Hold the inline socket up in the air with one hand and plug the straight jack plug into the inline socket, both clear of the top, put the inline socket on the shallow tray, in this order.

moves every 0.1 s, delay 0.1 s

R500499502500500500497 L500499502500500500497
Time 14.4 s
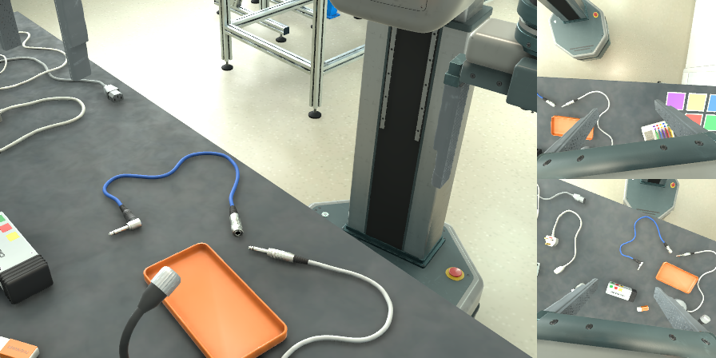C537 R432587425500600500580500440128e430532509 L561599369500600500580500440128e640543399

R503500502500502500500 L497500503499501500500
R507502502501506499493 L494501505499503501493
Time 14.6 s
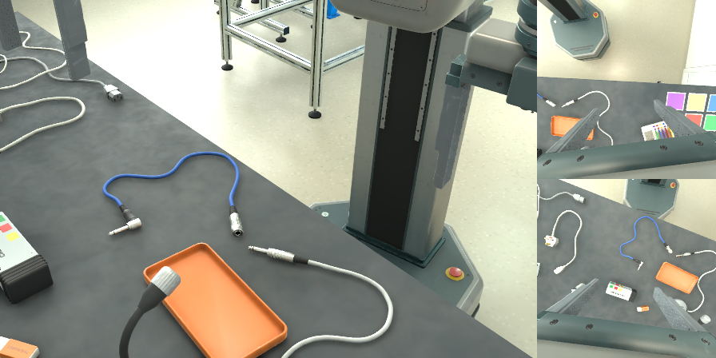C537 R432587425500600500580500440125e430532509 L561599369500600500580500440125e640543399

R515506502502512498500 L488503509498507501500
R521510502503518497494 L482505513498510502494
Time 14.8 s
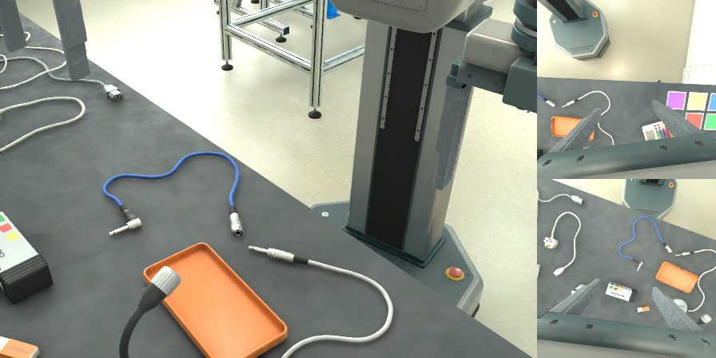C537 R433587425500600501578500438118e430532509 L560600369500600500579500439118e639543399

R527513502503523496500 L478507516497513502500
R529514503503525496493 L475508517497513503493
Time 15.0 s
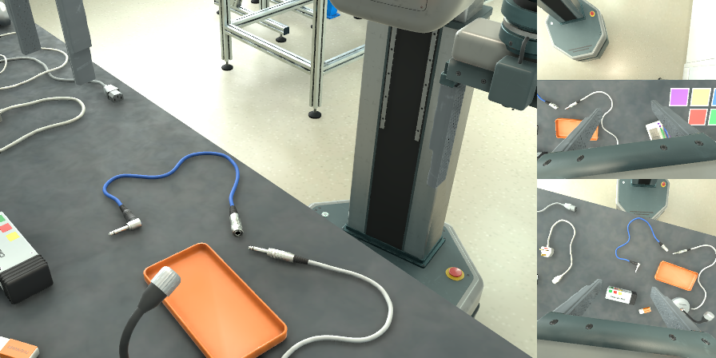C537 R436589425502600502572500430112e430533509 L557601371499600499576500435112e639543399

R530514503503526495500 L474508518497514503500
R530514503503526495494 L474508518497514503494
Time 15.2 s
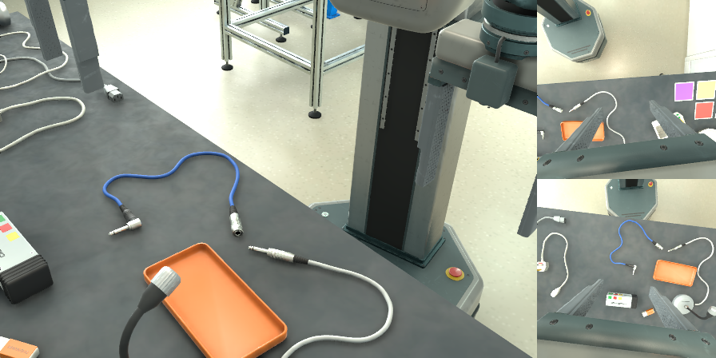C537 R441591425505600503561500421105e431534508 L553602373497600497571500429105e637544398

R529515502503526494500 L474509518497514504500
R530515502503526494493 L474510518497514504493e487503496
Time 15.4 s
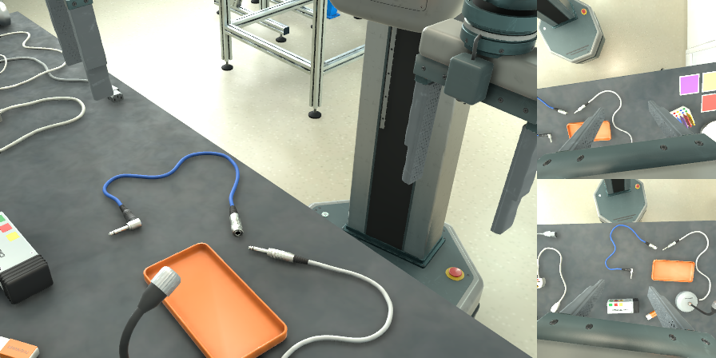C537 R445593425508600504550500413099e431535507 L549604376495600496565500424099e635545397

R530515501502526494500 L474510518498514504500e486503496
R530515502502525494494 L474509518498515504494e486503496
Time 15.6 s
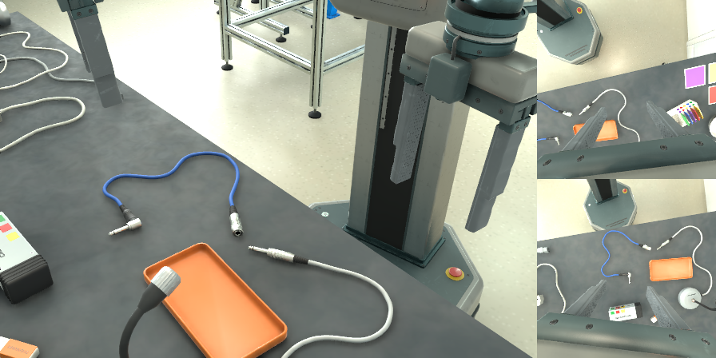C537 R450596425511599505537500407092e430536507 L545605378493600495559500419092e634545397

R529516501501526494500 L475510518498514504500e486504496
R529517501501526494493 L475510518498514504493
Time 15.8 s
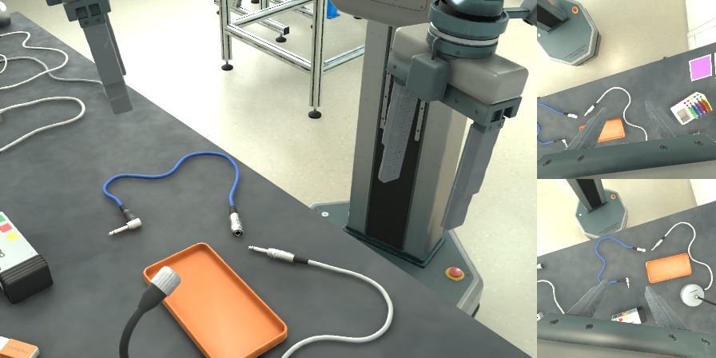C537 R454598425515599504524500403086e430537507 L541607381491599494553500415086e632545396

R529517501500526493500 L475511518498514504500
R528517500500526493494 L474511518498514504494
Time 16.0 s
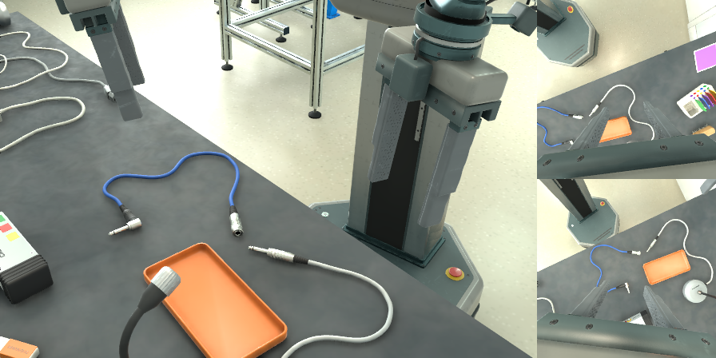C537 R459601425518598502510500400079e429538507 L537609383488599494546500411079e630546396

R528517500499526493500e494507505 L474511518498515504500
R527518500499526494493 L475512518498514504493
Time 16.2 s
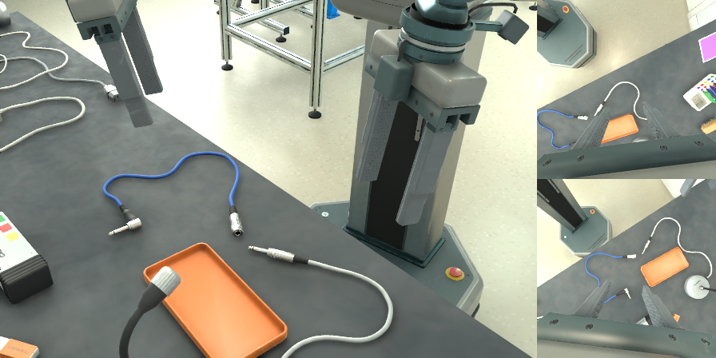C537 R463604425522598499496500400073e428540508 L533611386486599494539500408073e628547395

R527518500499526494500 L475513518498514505500
R526518499498525494494 L476513518499514505494
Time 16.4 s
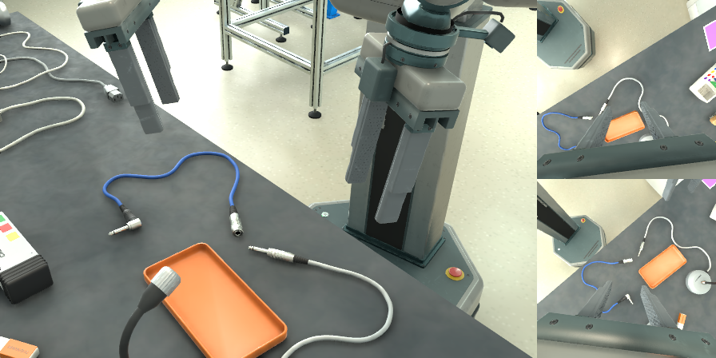C537 R467607424524597496482500402066e427540509 L529613388484598494532500405066e626548395

R526519499498525494500 L476513517499514505500
R525520499497525494493 L476514517499514504493
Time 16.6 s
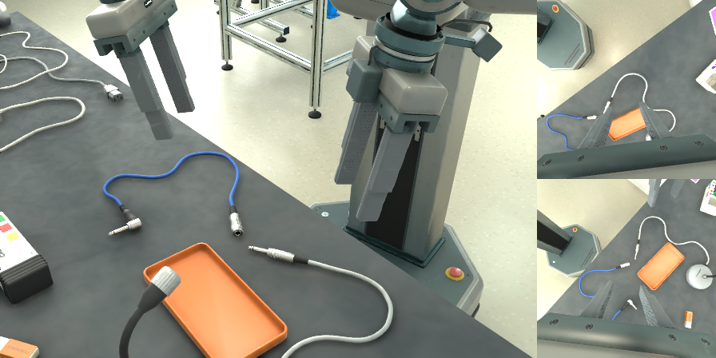C537 R472610424526596491469500405060e426541510 L526615391480598495525500403060e624550394

R524520499497526494500 L476515517499514505500e485509497
R523521499496526494494 L477516518499514504494
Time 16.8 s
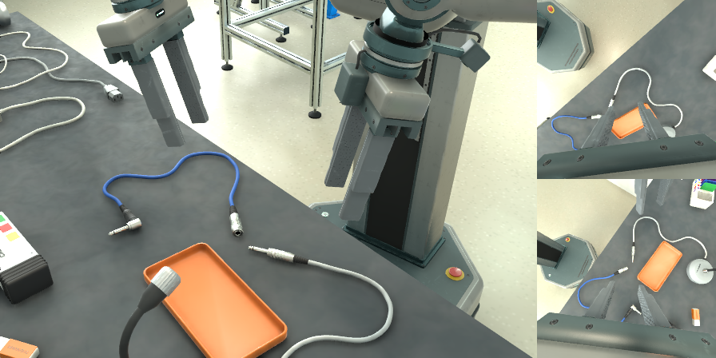C537 R475613424527595487456500410053e425542511 L522617393478597496517500402053e622551394

R522522499496526494500 L478516517499514505500
R521522498496526495495 L478517517500515505495
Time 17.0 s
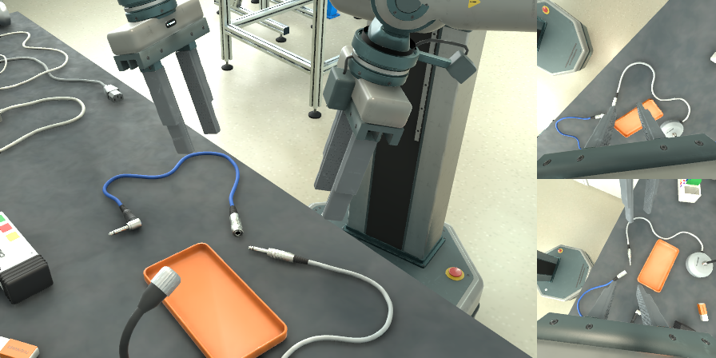C537 R479617423528594481444500417047e424543513 L518620396476597497510500400047e620552393

R520523498496526495500 L479519516500515505500
R518524498496526495500e501500498 L479520516500514505500
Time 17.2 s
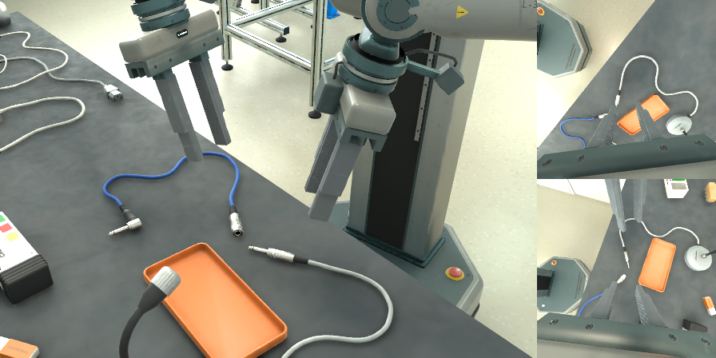C537 R482620423527593475433500426042e423543513 L515623398473596499502500400042e618554393

R516526499495526496500 L481521515500514505500
R514526499495526496500 L482522514500514504500
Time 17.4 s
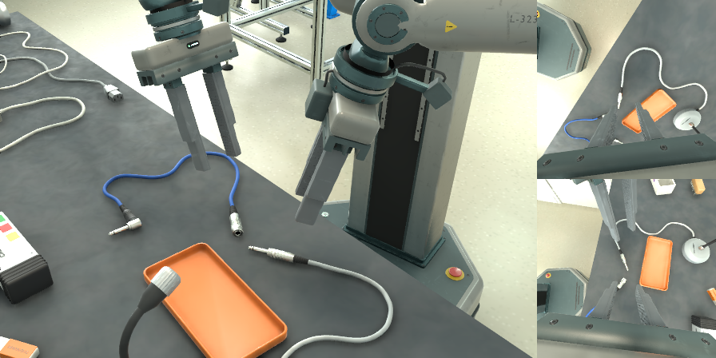C537 R485624422525592470423500436042e423543513 L512626401471596502494500400042e617557392

R513527499495526497500 L484524513501514504500
R511528499494526497500 L486525512501514504500
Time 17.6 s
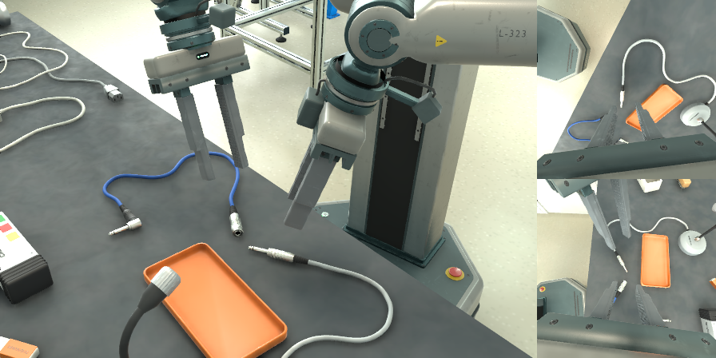C537 R487629422522591464415500448042e424543513 L509630403469595504487500401042e615559392

R508528499494525497500 L489526510501514504500
R504527499494524498500 L492526508501513505500
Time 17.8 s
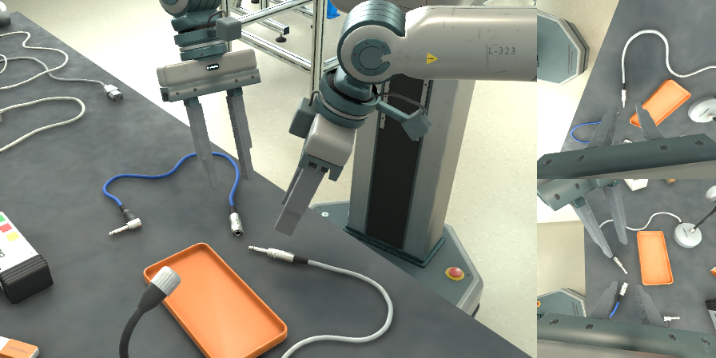C537 R488633421518589459408499460042e425543511 L507634404467594507479500402042e613562392

R502522499495520498500 L495522506500511504500
R501516500497515499500 L497516504500508503500
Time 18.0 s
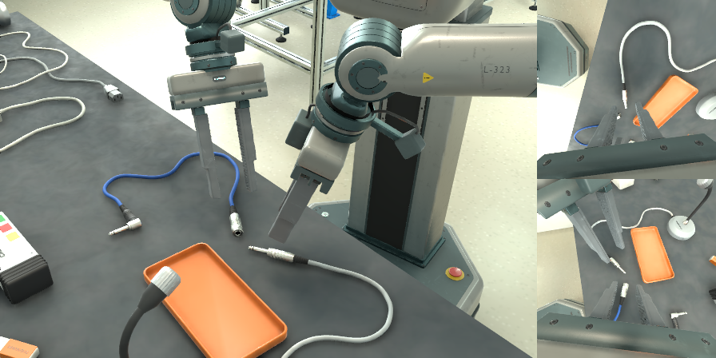C537 R489638421513588454404500472042e425546510 L505638405466593510472500404042e613565392

R501509500498509499500
L499504501
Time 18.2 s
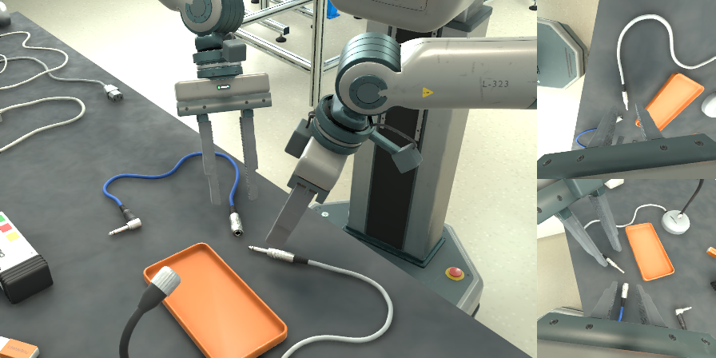C537 R489640421510587452402500480042e425550509 L505641406465593512468500405042e613568392

L500501501
hold
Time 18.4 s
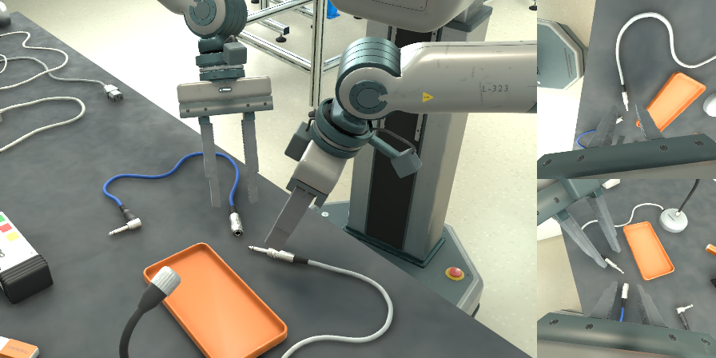C537 R489641421509587451402500482042e425551508 L505641406465593512467500406042e613569392

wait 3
R500499502
R500499503 L500498502
hold
